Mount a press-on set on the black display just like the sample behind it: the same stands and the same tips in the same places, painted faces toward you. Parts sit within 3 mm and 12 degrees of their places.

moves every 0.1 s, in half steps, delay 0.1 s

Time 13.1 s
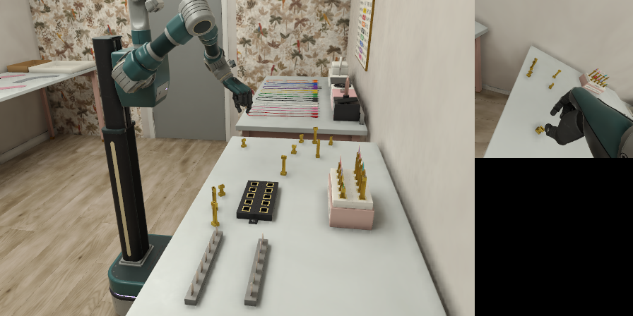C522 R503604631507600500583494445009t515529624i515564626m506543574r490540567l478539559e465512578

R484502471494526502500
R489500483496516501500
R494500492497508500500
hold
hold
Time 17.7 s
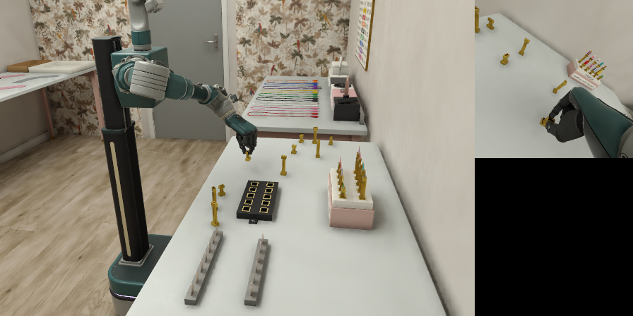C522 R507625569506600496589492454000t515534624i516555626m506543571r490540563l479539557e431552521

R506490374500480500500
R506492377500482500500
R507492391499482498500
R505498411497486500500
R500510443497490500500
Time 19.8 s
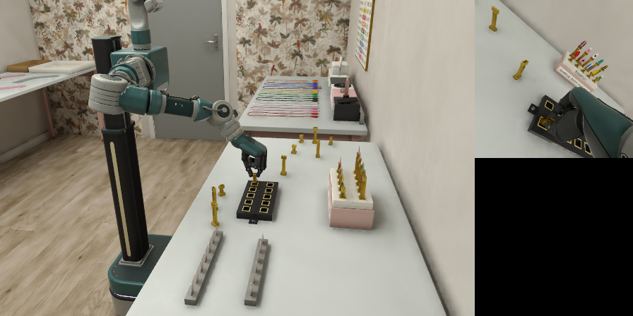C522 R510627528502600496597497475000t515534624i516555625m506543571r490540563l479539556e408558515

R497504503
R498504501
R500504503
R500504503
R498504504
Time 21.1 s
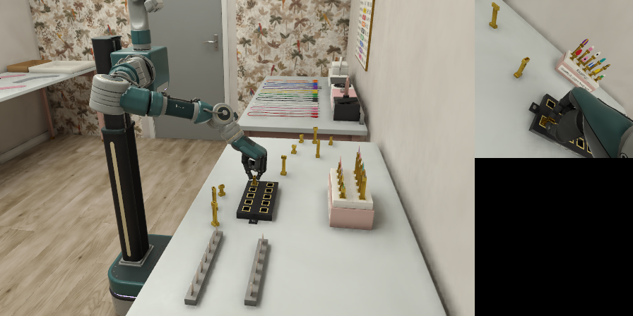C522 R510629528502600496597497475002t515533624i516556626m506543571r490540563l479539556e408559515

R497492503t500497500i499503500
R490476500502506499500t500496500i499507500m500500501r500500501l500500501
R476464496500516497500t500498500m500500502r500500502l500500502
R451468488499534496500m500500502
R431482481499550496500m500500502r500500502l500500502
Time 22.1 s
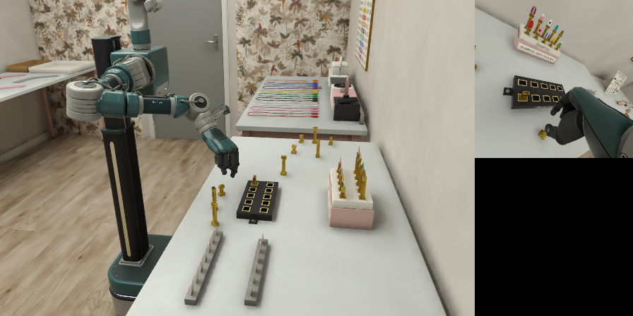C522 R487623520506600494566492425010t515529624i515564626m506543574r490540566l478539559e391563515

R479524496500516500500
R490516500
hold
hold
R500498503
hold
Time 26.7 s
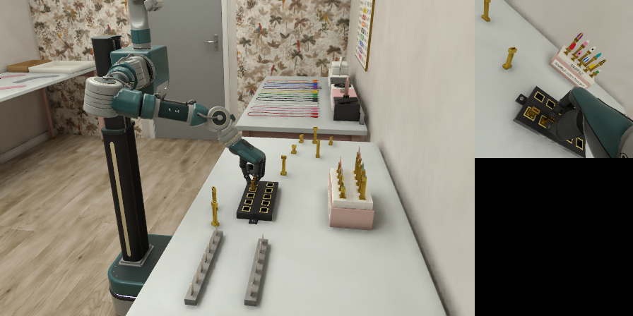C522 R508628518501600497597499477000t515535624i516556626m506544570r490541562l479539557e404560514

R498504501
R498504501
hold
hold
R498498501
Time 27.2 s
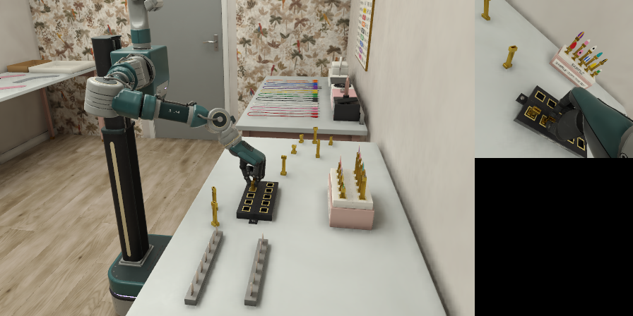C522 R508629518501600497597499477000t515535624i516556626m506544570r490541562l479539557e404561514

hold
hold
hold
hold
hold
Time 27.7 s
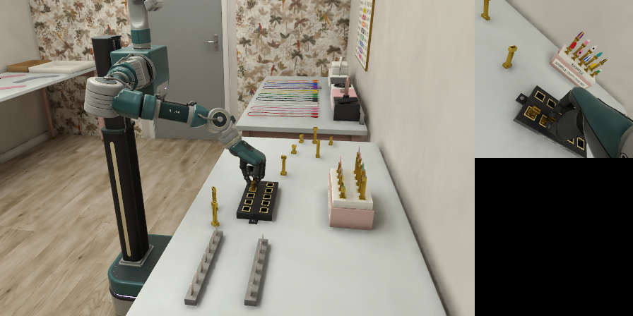C522 R508629518501600497597499477000t515535624i516556626m506544570r490541562l479539557e404560514

Rt501501499i500498499
R497498503t500501500i500499500
R497496503t500499500i500501500
Rt500499500i500502500
R500494503t500498500i500503500
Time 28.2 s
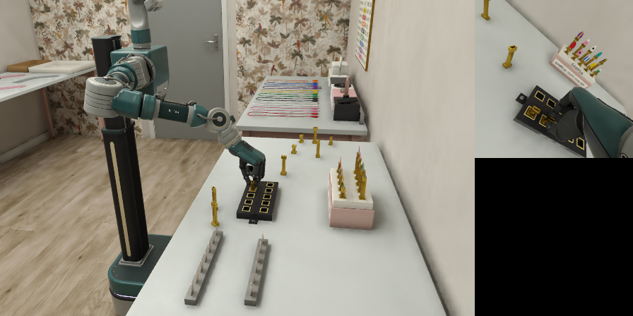C522 R508629518501600497597499477001t515534625i516557626m506544570r490541562l479539557e404561514

R501490504t500497500i500503500
R501468507500498500500t500494500i499507500m500500501r500500501l500500501
R505446516500492500500t500496500m500500502r500500502l500500502
R525440549500478500500m500500502
R544450586502462499500m500500502r500500502
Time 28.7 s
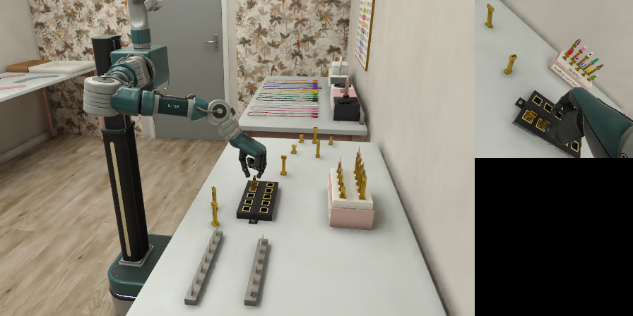C522 R509621520501600497598499481010t515529624i516564626m506544571r490541564l478539558e403560514

R555470610502450499500m500500502l500500501
R559490617500444497500m500500502r500499501e577482512
R559504620500444497500r500499501e586486517
R559508620503444497500
R557512621503444497500
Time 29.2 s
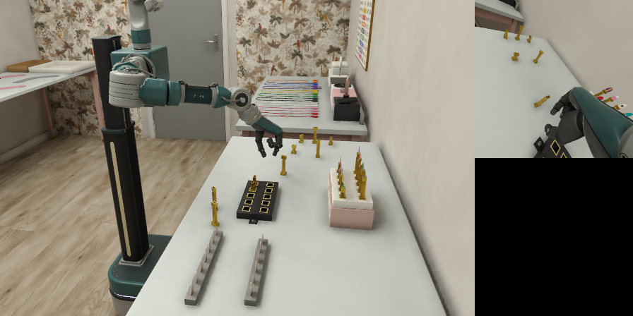C522 R524617549503600498596497528011t515529624i515565626m506544574r490540566l478539559e420556517

R560512621503444497500
R560512621502444499500
R561512620502444499500e602528556
R560512619503444497500e604528568
R558512615503444497500
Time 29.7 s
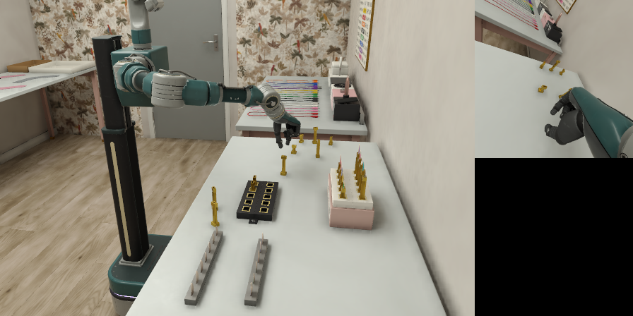C522 R541620580504600502570496572011t515529624i515565626m506544574r490540566l478539559e447560528

R550512603503450497500
R542514587502460499500
R526520554502474499500
R510524528502488499500
R501518507499496498500
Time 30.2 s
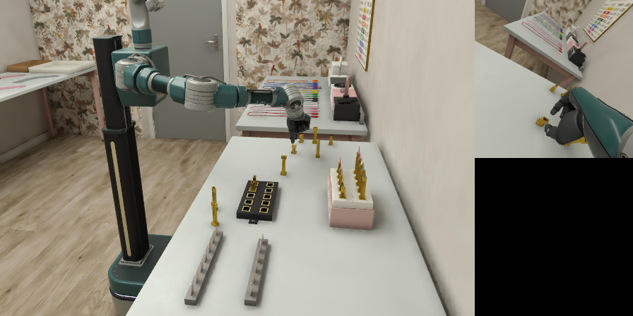C522 R552625602503600506540494591011t515529624i515565626m506544574r490540566l478539559e467568547

hold
hold
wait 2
R499510506502500499500t500505500i500494500
R501520507503500497500
R499522506t500505500i501493500
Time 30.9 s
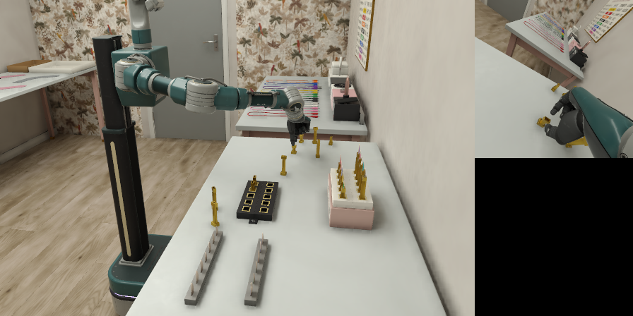C522 R552627603504600505539494592010t515530624i515564626m506544574r490540566l478539559e468570549

R498516504t500505500i501493500e501508504
R497510503t500504500i501493500e504502505
R497504503t500505500i501493499
R498502501t500503499
Rm500500498r500501498l501500499
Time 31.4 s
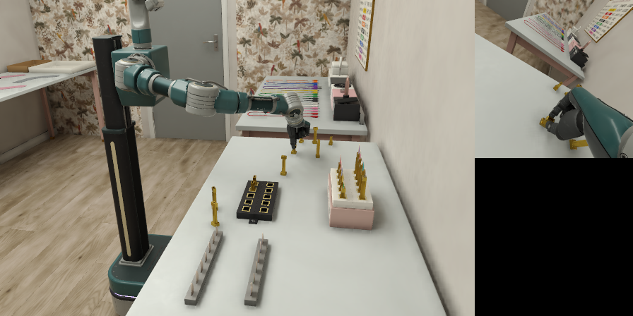C522 R553631603504600507539492592000t515535625i516556627m506544574r490540566l478539559e468572549

Ri500496498m500500497l501500498
Rr500500498
R497498500
R495476497
R491452489500506500500m500500499r500501499l500500499
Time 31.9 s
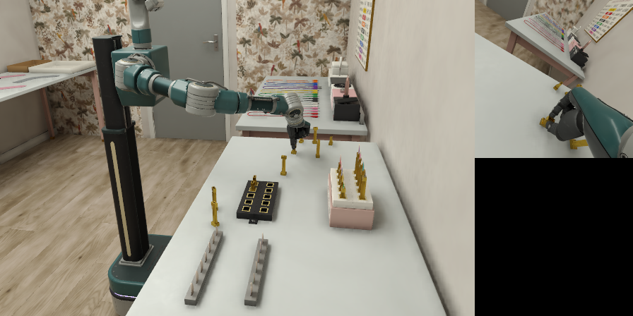C522 R553631603504600507539492592000t515535625i516555626m506544571r490540564l479539557e468572549

R478434461500518500500
R463436432500530500500e442452431
R451446408500540500500
R446460399498544501500
R445472395498546501500
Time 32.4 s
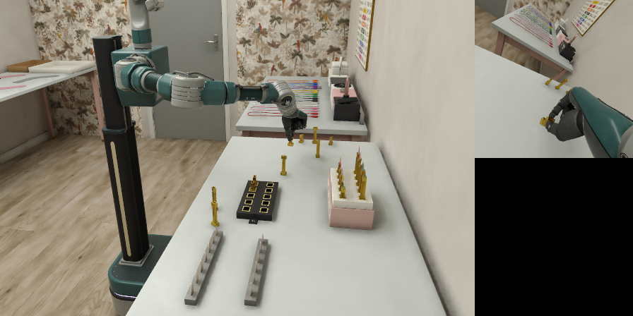C522 R546617589506600506556492582000t515535625i516555626m506544570r490541563l479539557e456562535

R445478395498546501500e408470444
R443482395498548501500
R443480395498548501500
R443482392500546503500
R445482390498546504500
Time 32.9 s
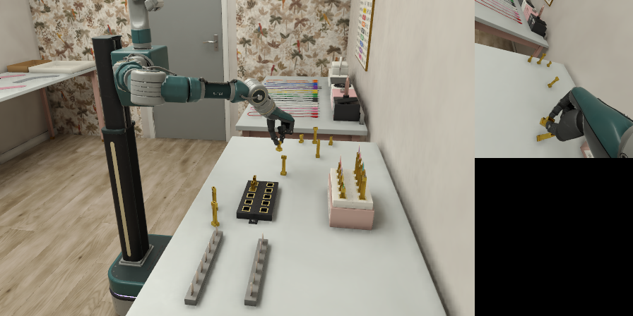C522 R531612561507600502586493551000t515535625i516555626m506544570r490541563l479539556e431556520

R446484392497548503500
R444488393498548501500
R444496393498548501500e427506490
R444504393498548501500e435508493
R446520399497544503500e443510497
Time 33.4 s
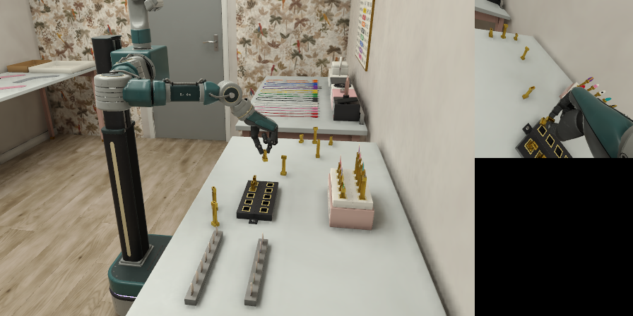C522 R517609531505600500599495510000t515535625i516555626m506544570r490541563l479539556e409557515

R450538407498540501500
R463554429498530501500
R476562458498520501500
R488554482498510501500
R493538495
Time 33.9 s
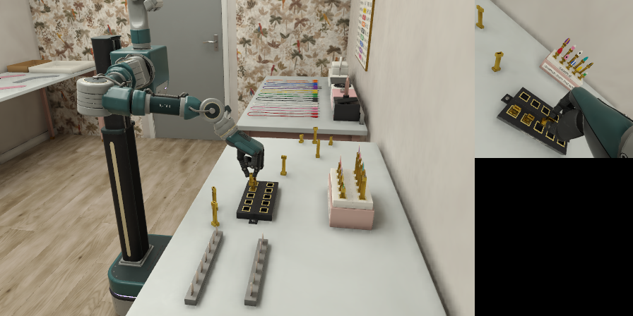C522 R506620509503600498598496478000t515535625i516555626m506544570r490541563l479539556e399560514

R497518503
hold
hold
hold
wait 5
R500500503500502500500
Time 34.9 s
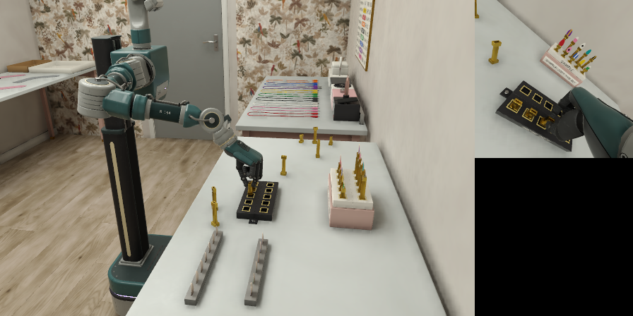C522 R506625508503600498597496477000t515535625i516555626m506544570r490541563l479539556e399561514

R503502503500502503500
R503504503
R501504504
R497506503
R497506503
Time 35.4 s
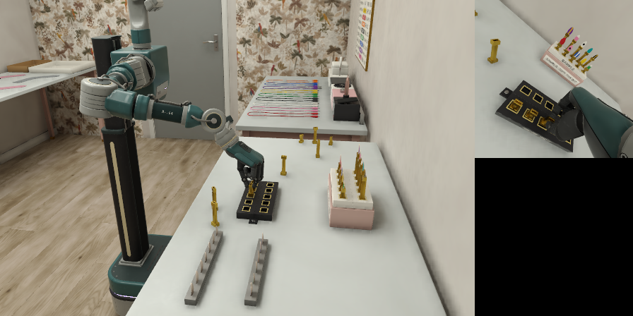C522 R506626508502600497597498476000t515535625i516555626m506544570r490541563l479539556e401561514

R498506501
R500506503
R498506504
R498506504
hold
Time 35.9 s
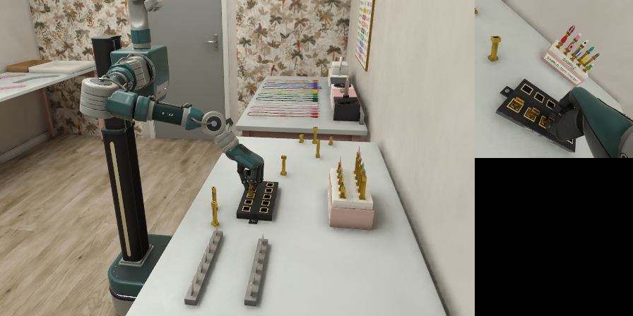C522 R506628508502600498597498476000t515535625i516555626m506544570r490541563l479539556e401561514

hold
R498500501
hold
hold
hold
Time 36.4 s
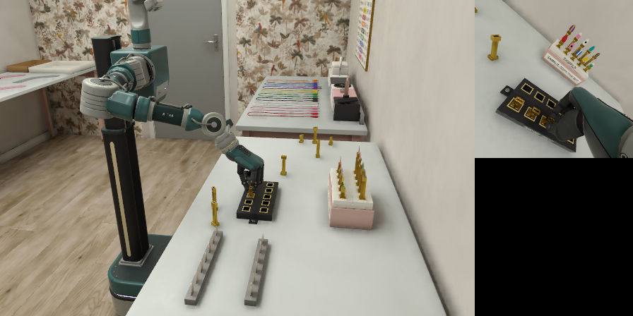C522 R506629508502600497597498476000t515535625i516555626m506544570r490541563l479539556e401561514

R498498504t501503499i500498499
R498496504t500501500i500499500
Rt500499500i500501500
R498494501t500498500i500501500
Rt500498500i500502500
R500490503t500497500i500503500
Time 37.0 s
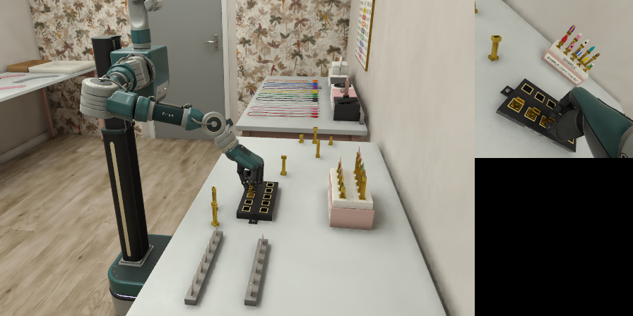C522 R506629508502600497597498476002t515534625i516557626m506544570r490541563l479539556e401561514

R501470507500502500500t500495500i499507500m500500501r500500501l500500501
R505446516i499507500m500500502r500500502l500500502
R522436552500504500500t500498500m500500502
R539442589500508500500m500500502r500500502l500500502
R551464613499510498500m500500502r500499501e566478505
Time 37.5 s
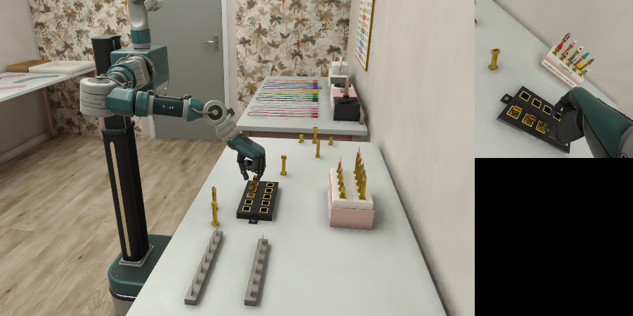C522 R508619513502600498597498474010t514529625i515564626m506544572r491541564l479539558e402560514

R556484622499510498500r500499501
R555498625499512498500
R555504625500512497500
R555504625500512497500e607484534
R555504625500512497500e609482543
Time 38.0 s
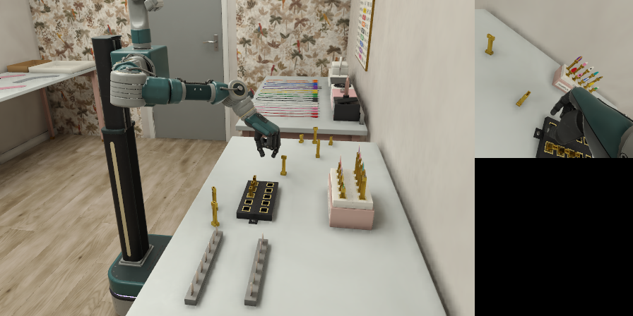C522 R523615543503600497593496464011t515529625i515565626m507544574r491540566l479539559e424555518

R555502625500512497500
R555504625500510497500
R555506625499510498500e610502575
R555506625499512498500e607500588
R555504625500512497500e598502595
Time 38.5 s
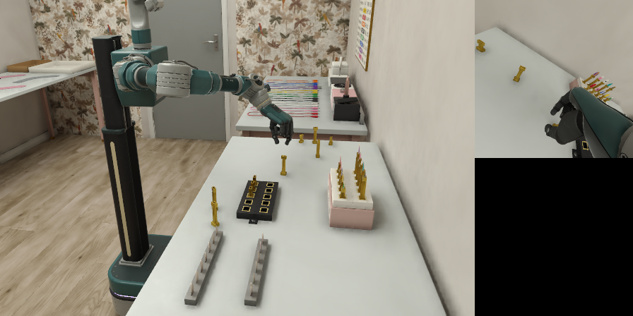C522 R538616576504600496589494455011t515529625i515565626m507544574r491540566l479539559e453553533

R555504625500512497500e589506603
R554504624500510497500e581512609
R554504624499510498500e572516617
R556504622499512498500e563518629
R554508621499512496500e552520633
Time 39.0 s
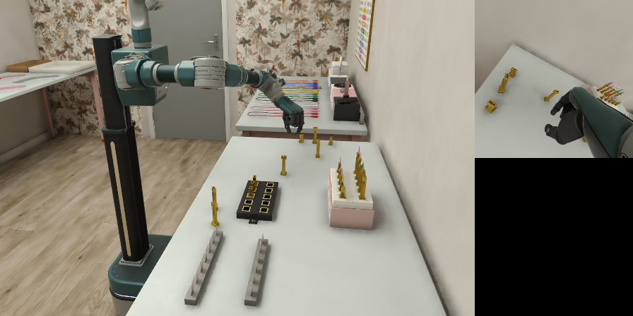C522 R553618608505600496584493446011t515529625i515565626m507544574r491540566l479539559e476555562

R547514606499510496500
R535524585499508498500
R520532550499504498500
R508532522
R501520504
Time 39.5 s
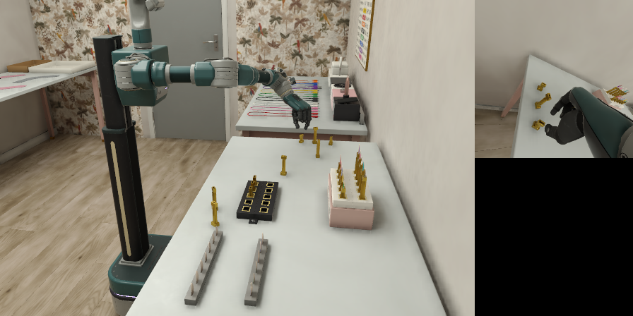C522 R564623633505600494579492439011t515529625i515565626m507544574r491540566l479539559e485562591

hold
hold
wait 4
R497500500
hold
hold
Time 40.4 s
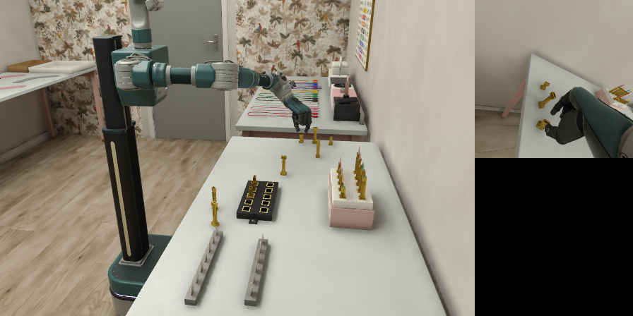C522 R565626633506600494579492439011t515529625i515565626m507544574r491540566l479539559e485563591

hold
R496512501t501506500i501493500
R494524499501498502500
R494528499t500506500i501492500
R497520500t500505500i501492500
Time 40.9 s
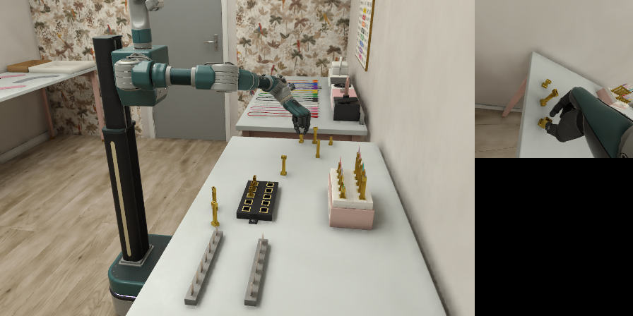C522 R564629633506600495580493440003t515534625i516559626m507544574r491540566l479539559e485565591

R498512501t500505499i501493499
Rt500502499i500496498
R497502503t500503499i500495498m500500499r499500499l500500499
Rm500500498r499500498l500500498
Ri501496499m500500497
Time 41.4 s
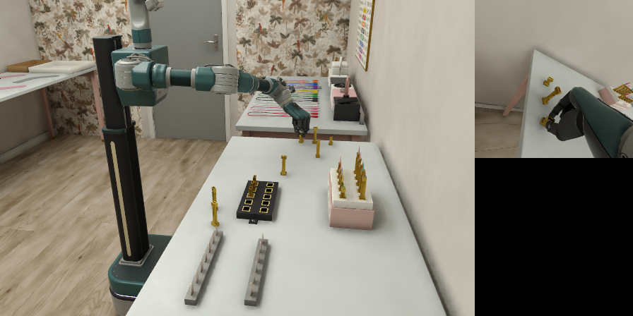C522 R564631633506600495580493440000t515535625i516556626m507544574r490540565l478539559e485567591

Rr500501498
R497496500
R494476492
R490452478500498500500
R473444442500494500500
R457452409500492500500
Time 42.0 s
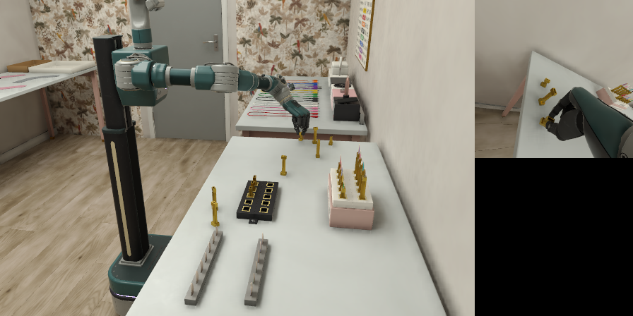C522 R563627631506600495580493440000t515535625i516556626m507544571r490541563l478539557e485564587

R448464385500490500500e457470368
R443474379501490502500e445470372
R442482377501490502500
R441482380500490503500
R444478380500490503500e419488393
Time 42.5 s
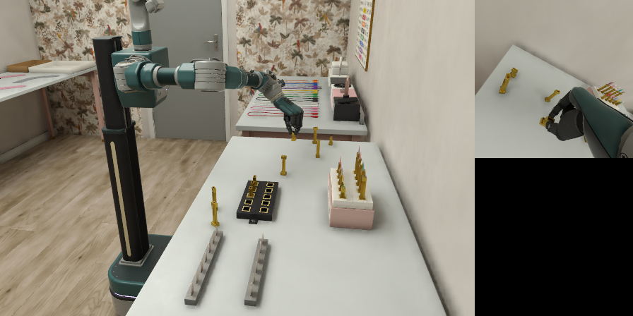C522 R550618602506600496585492447000t515535625i516556626m507544571r490541563l478539557e473556555

R444482380500490503500e409488401
R444484380500490503500e400488409
R444484380500490503500e396498420
R444480380501490502500e391498429
R443482382500490500500t501504499i500497499m500500499r500500499l501500499
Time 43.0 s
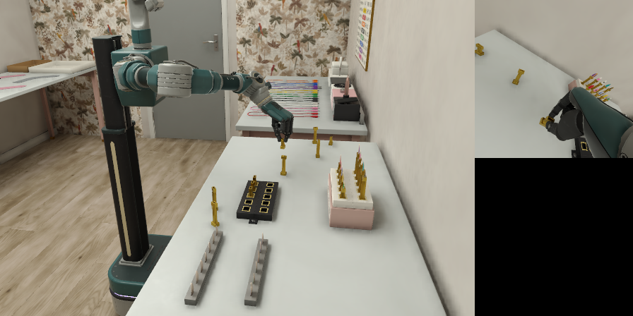C522 R536614570505600496589494456000t515535625i516556626m507544571r490541563l478539557e448553529

R444482380498490501500
R444482380500490503500
R446482379500490503500
R444486380498490501500
R444492380500490500500
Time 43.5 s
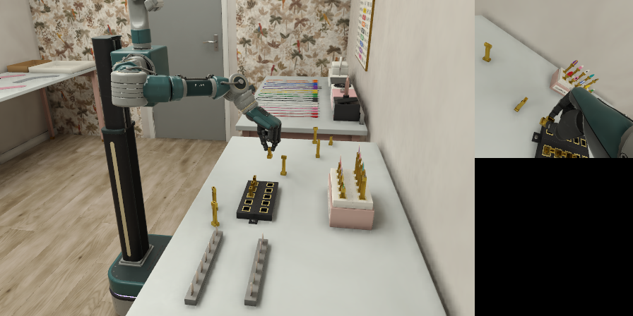C522 R521609538504600497593495464000t515535625i516556626m507544570r490541562l479539556e419556517

R443502379500490500500
R445518382498490501500
R450534391498490501500
R460554416498492501500
R470564444
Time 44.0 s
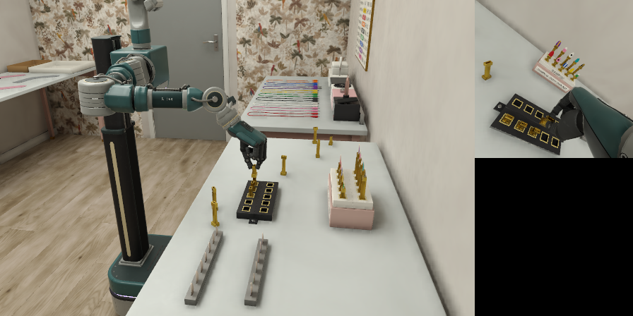C522 R507612506504600498596496473000t515535625i516556626m507544570r490541562l479539556e399560514

R484558474500498500500
R492542493
R497522503
hold
hold
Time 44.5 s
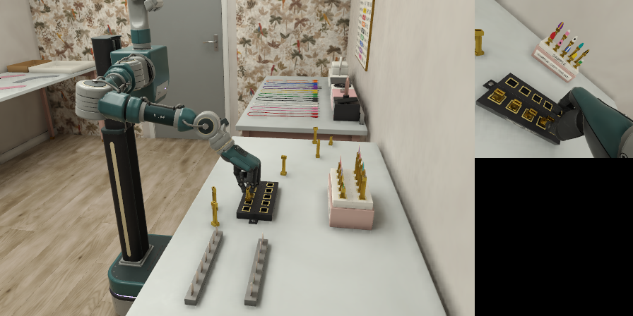C522 R504625498504600498597496475000t515535625i516556626m507544570r490541562l479539556e398562514

R498498504
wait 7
R500498503500498500500
R501500502500494500500
R501504502
R500506503
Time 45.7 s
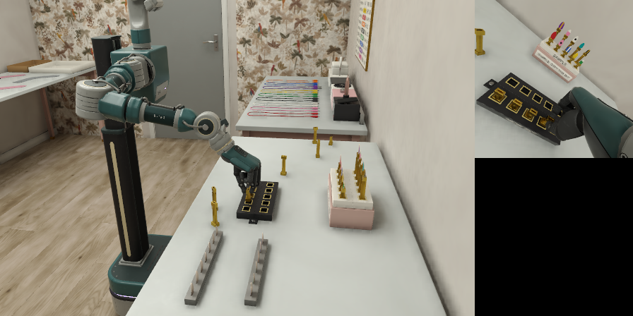C522 R504626498504600498597496477000t515535625i516556626m507544570r490541562l479539556e398562514

R498506504
R498506504
R498506504
R498506504
R497506503
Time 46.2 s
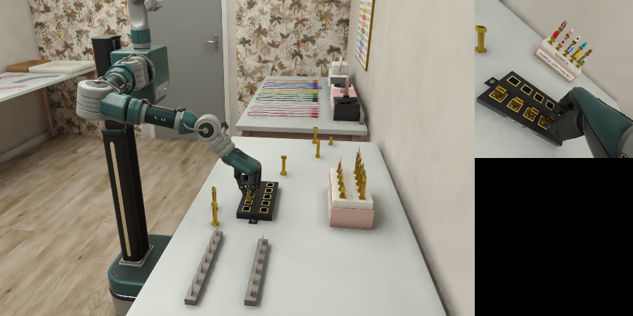C522 R504628498504600498597496478000t515535625i516556626m507544570r490541562l479539556e398562514

R498506501
R500504503
hold
hold
hold
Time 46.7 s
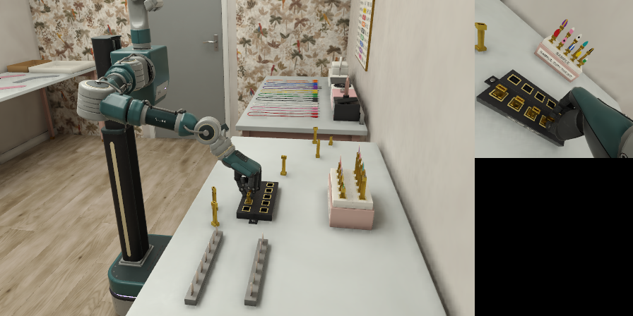C522 R504629498504600498597496478000t515535625i516556626m507544570r490541562l479539556e399563514

R497498503t500502499i500498499
R497496503t500499500i500499500
Ri500501500
R500494503t500498500i500502500
Rt500498500i500503500
R501492504t500497500i499503500
